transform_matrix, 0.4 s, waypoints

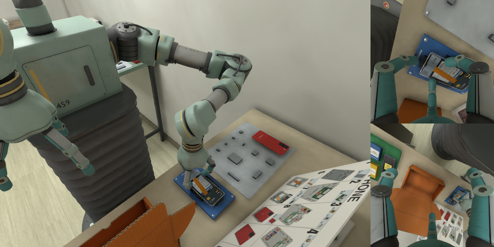R 312 -120 299, 0 0 -100, 0 100 0, 142, tips 0 -82 147, 71 41 147, -71 41 147. L 392 180 24, 0 0 -100, 53 85 0, 57, tips 0 36 139, 34 -20 143, -29 -17 141. Base. Camera 684 -86 608, -57 48 -66, 67 75 -4
right matrix: -1.000 0.000 -0.003 0.312 0.000 1.000 -0.001 -0.120 0.003 -0.001 -1.000 0.299; gripper: 0.142; thumb: 0.000 -0.082 0.147; index: 0.071 0.041 0.147; middle: -0.071 0.041 0.147
left matrix: -0.850 0.527 -0.003 0.392 0.527 0.850 0.003 0.180 0.004 0.001 -1.000 0.024; gripper: 0.057; thumb: 0.000 0.036 0.139; index: 0.034 -0.020 0.143; middle: -0.029 -0.017 0.141
base: 0.000 0.000 0.000

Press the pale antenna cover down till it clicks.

right matrix: -1.000 0.000 -0.003 0.313 0.000 1.000 -0.001 -0.120 0.003 -0.001 -1.000 0.298
left matrix: -0.848 0.529 -0.037 0.385 0.526 0.848 0.063 0.190 0.065 0.034 -0.997 0.048; gripper: 0.074; thumb: 0.000 0.044 0.146; index: 0.038 -0.022 0.147; middle: -0.040 -0.023 0.147
